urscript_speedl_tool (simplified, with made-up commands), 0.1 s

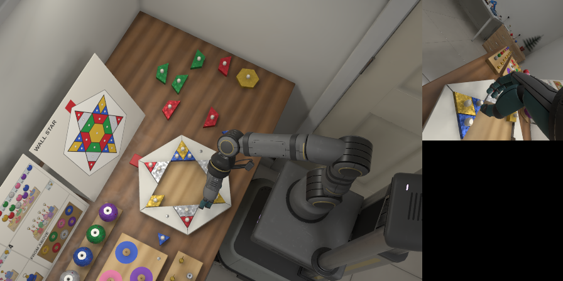R 141 1400 359, -9 100 0, -38 -4 -92, 24, tips 13 21 104, 20 58 105, 5 58 105. Base. Camera 1461, 10 93 36, 99 -11 0

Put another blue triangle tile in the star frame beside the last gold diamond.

speedl(in_tool([-0.068, 0.137, -0.016, 0.00, 0.09, -0.13]), a=5)
rq_move(178)
set_thumb([0.000, 0.000, 0.000])
set_index([0.000, 0.000, 0.000])
set_middle([0.000, 0.000, 0.000])
set_base([0.000, 0.000, 0.00])
